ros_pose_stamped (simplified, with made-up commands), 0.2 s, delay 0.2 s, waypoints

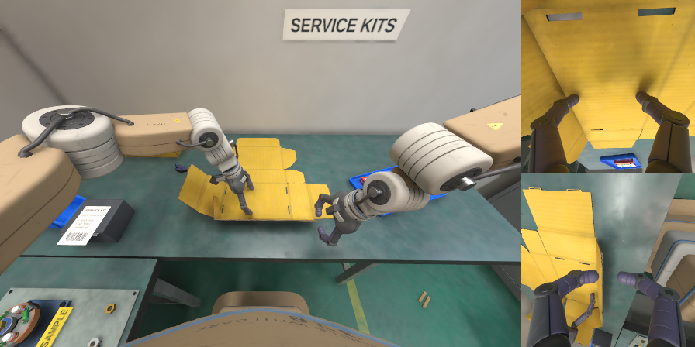R 321 -159 883, 23 24 -94, -97 1 -24, 24, tips 0 -21 130, 0 20 130. L 442 36 818, 0 -31 -95, 100 -1 0, 85, tips 0 50 146, 0 -52 146. Base. Head 0 48. Camera 100 0 1333, 67 0 -75, 0 -100 0
right_pose: {position: {x: 0.3213, y: -0.1588, z: 0.8826}, orientation: {x: -0.705, y: 0.688, z: 0.001, w: 0.171}}
right_gripper: {position: 0.0239}
right_thumb: {thumb_x: 0.0000, thumb_y: -0.0209, thumb_z: 0.1303}
right_index: {index_x: 0.0000, index_y: 0.0196, index_z: 0.1304}
left_pose: {position: {x: 0.4422, y: 0.0359, z: 0.8181}, orientation: {x: 0.703, y: 0.694, z: -0.113, w: 0.111}}
left_gripper: {position: 0.0853}
left_thumb: {thumb_x: 0.0000, thumb_y: 0.0503, thumb_z: 0.1460}
left_index: {index_x: 0.0000, index_y: -0.0516, index_z: 0.1457}
base: {forward: 0.0000, left: 0.0000, turn_left: 0.000}
head: {pan: 0.002, tilt: 0.839}

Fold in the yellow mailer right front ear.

right_pose: {position: {x: 0.3448, y: -0.1580, z: 0.8405}, orientation: {x: -0.704, y: 0.690, z: 0.001, w: 0.170}}
right_gripper: {position: 0.0243}
right_thumb: {thumb_x: 0.0000, thumb_y: -0.0210, thumb_z: 0.1305}
right_index: {index_x: 0.0000, index_y: 0.0201, index_z: 0.1306}
left_pose: {position: {x: 0.4405, y: 0.0364, z: 0.8071}, orientation: {x: 0.702, y: 0.694, z: -0.113, w: 0.108}}
left_gripper: {position: 0.0844}
left_thumb: {thumb_x: 0.0000, thumb_y: 0.0523, thumb_z: 0.1470}
left_index: {index_x: 0.0000, index_y: -0.0485, index_z: 0.1488}
base: {forward: 0.0003, left: 0.0001, turn_left: 0.000}
